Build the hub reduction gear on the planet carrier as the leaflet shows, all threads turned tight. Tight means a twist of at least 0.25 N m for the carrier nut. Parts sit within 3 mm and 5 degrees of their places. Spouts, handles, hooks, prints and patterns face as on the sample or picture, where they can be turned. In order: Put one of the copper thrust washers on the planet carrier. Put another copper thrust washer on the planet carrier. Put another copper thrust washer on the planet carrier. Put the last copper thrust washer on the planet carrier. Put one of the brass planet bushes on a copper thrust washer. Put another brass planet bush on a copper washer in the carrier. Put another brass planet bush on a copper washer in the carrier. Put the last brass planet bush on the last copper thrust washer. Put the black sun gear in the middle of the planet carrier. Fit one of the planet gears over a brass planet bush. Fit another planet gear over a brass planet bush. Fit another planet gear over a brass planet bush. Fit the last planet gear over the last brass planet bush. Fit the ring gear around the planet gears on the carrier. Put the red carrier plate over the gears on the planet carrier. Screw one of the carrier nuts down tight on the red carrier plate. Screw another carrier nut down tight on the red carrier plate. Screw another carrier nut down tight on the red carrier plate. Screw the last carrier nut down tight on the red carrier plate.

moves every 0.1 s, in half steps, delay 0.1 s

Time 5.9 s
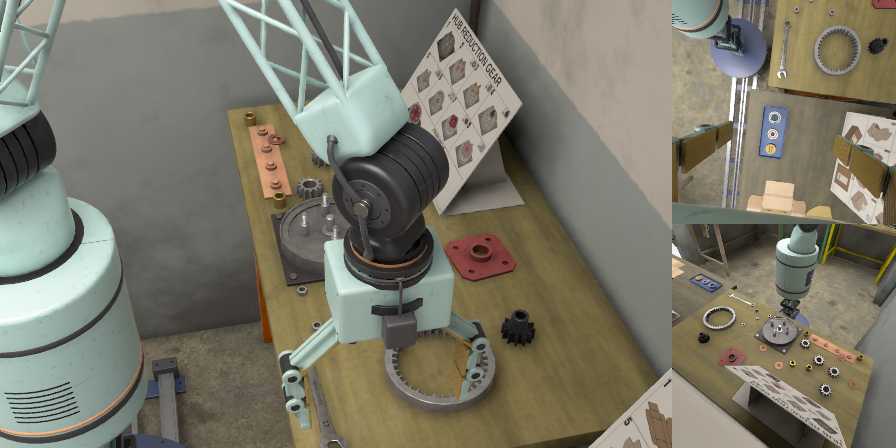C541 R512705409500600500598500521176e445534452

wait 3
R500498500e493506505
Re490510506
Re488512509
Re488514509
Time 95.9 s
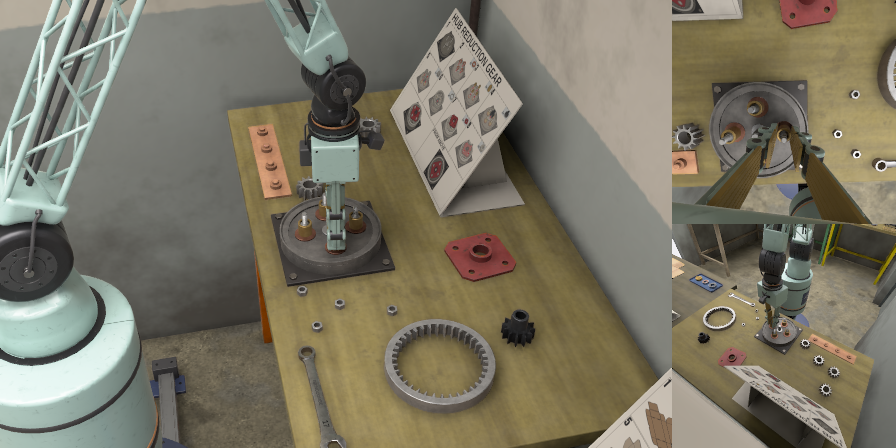C541 R497766555500600500504500400026e447577532

R500500500500500500511
hold
hold
hold
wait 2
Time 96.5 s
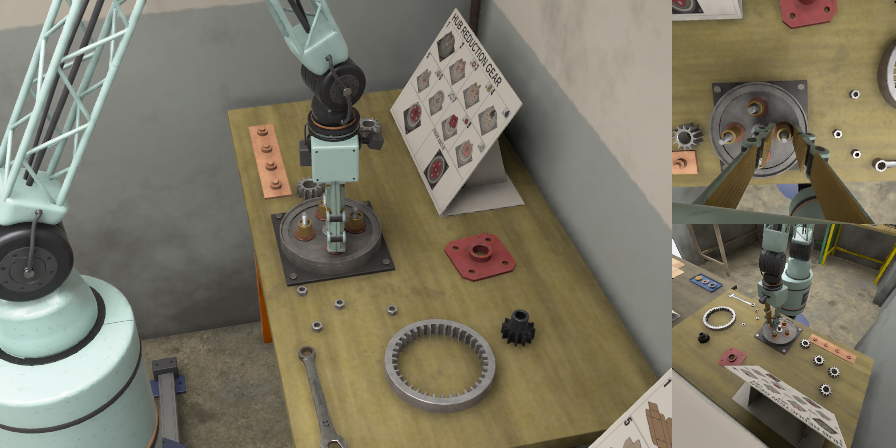C541 R497766555500600500504500400037e447577532

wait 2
R500478500
R501454497
R512434491
R530432482500502500500
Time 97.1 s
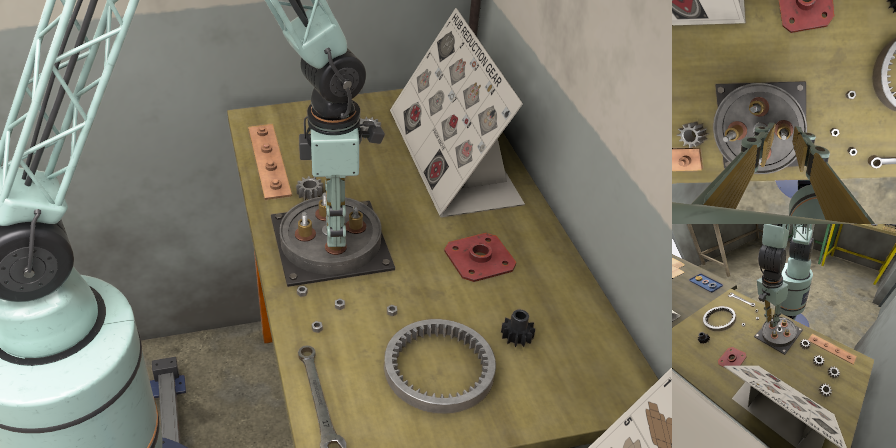C541 R497760555500600500504500400037e443574530

R555452466501504502500
R578482453499506503500
R591502446498510501500
R590502444497514499500
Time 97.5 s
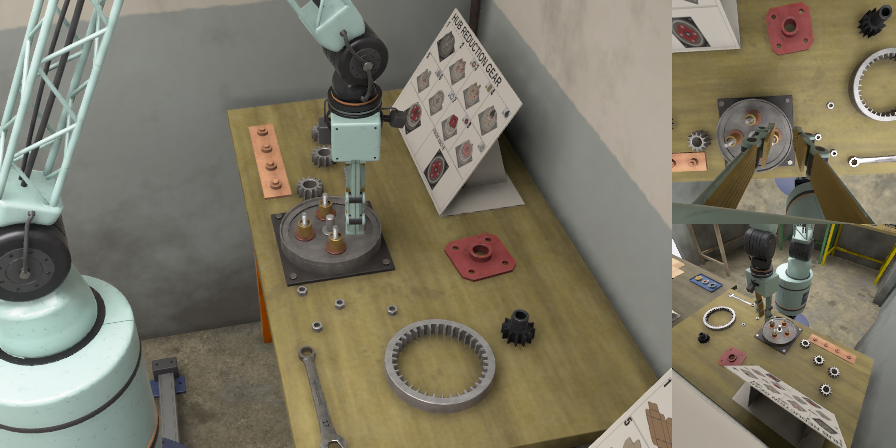C541 R509750548500600501501501400037e441572523

R589500442499518498500
R592502443497520499500
R590502444497524497500
R591504446497528497500
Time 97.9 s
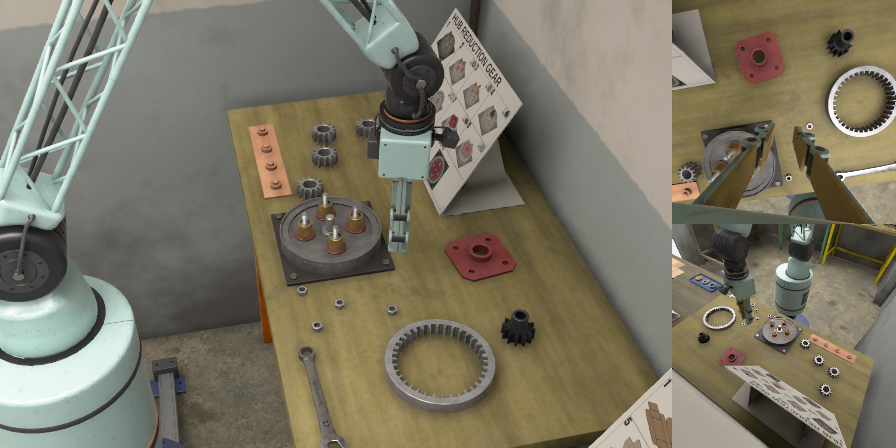C541 R528750536498600501489501401037e453577517

R590502444497528497500
R592502443499526496500
R590504444499524496500
R590506444498520494500
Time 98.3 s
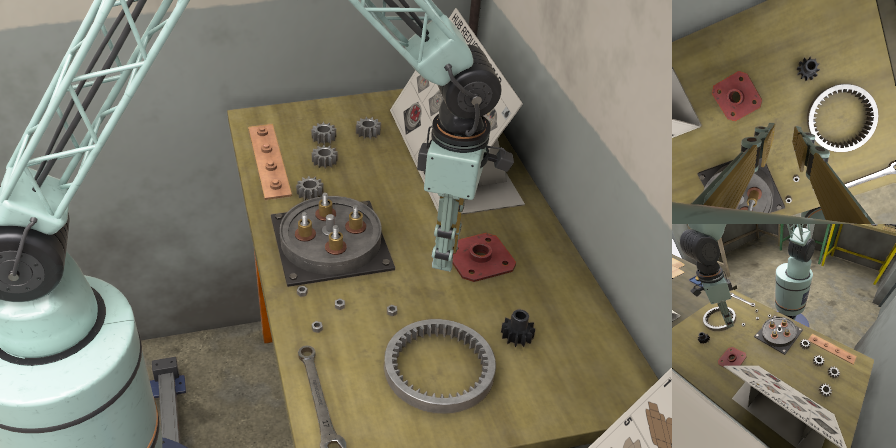C541 R548750525498600501469500405037e465584511

R591510446496518495500
R588516445497514497500
R579528450499510496500
R566538460499508496500
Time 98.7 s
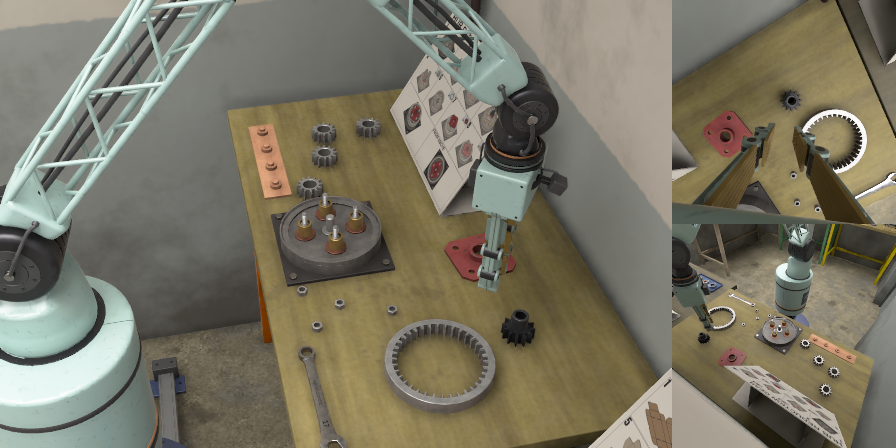C541 R567752513498600500456499410037e477593506

R544538475
R523536487
R507520495
R502508499
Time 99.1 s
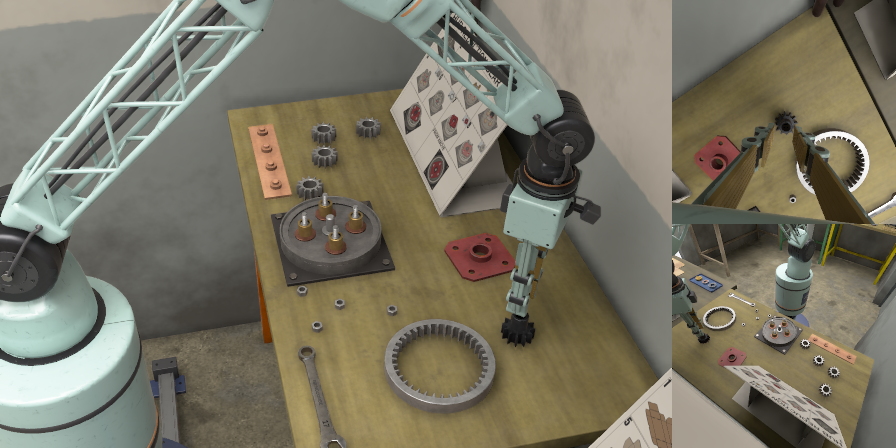C541 R577759507498600500453499412037e487601503

hold
hold
hold
hold
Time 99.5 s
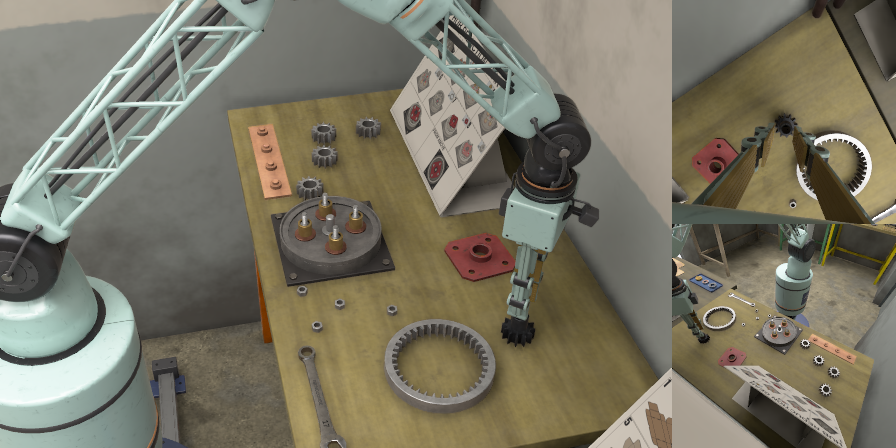C541 R577760506500600500453500412037e487600503

R500516496
R499530492
R500538494
R499532498
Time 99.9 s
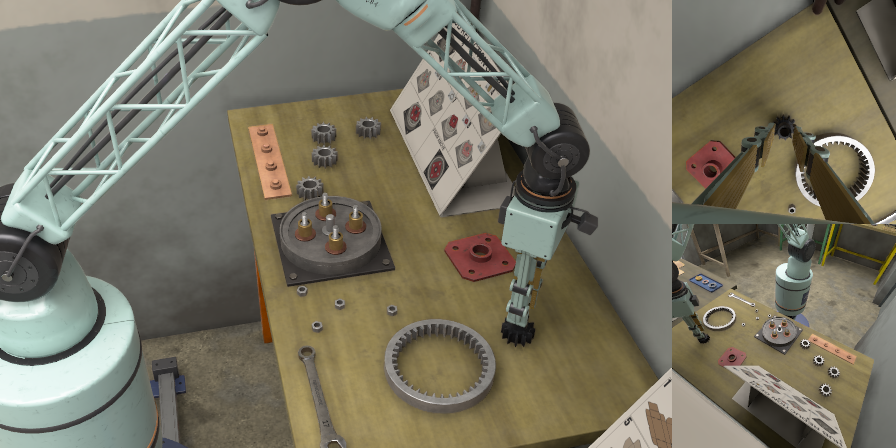C541 R577764505499600500453500412037e488602502

R500526500
R500516500
R500506500
hold
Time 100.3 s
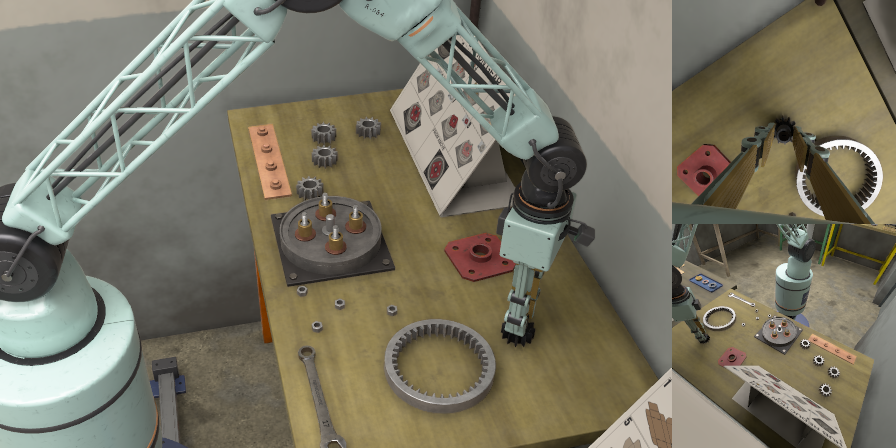C541 R577769505499600500453500412037e491605502

hold
hold
R500500500500500500486
hold
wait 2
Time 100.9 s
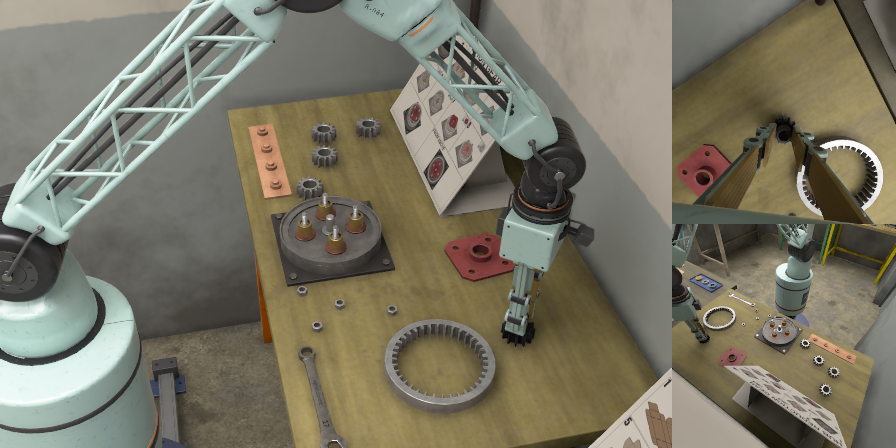C541 R577769505500600500453500412028e491605502

hold
R500500500500500500494
hold
hold
R500488500
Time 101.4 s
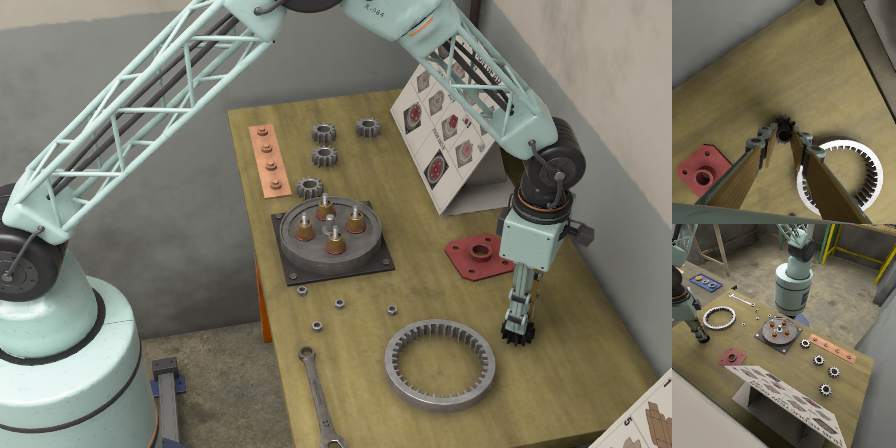C541 R577769505500600500453500412027e491605502

R500472500
R500444500
R498422501
R485410510
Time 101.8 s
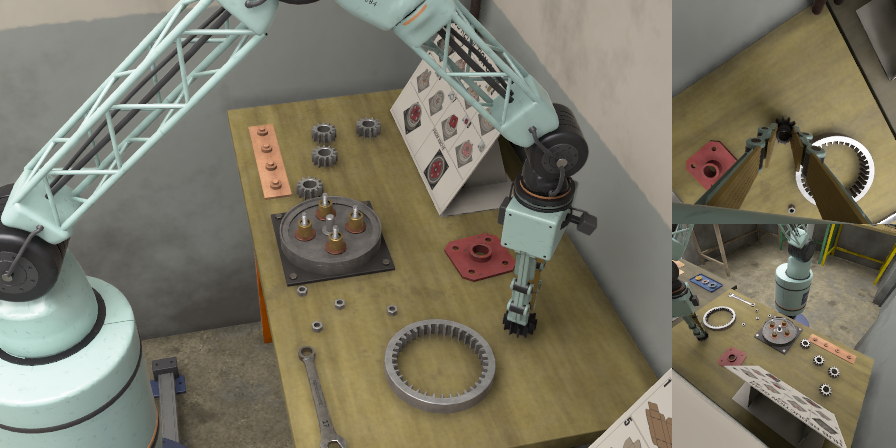C541 R577761505500600500453500412027e488602502

R469414525
R447434542
R431458554500502500500
R420476561
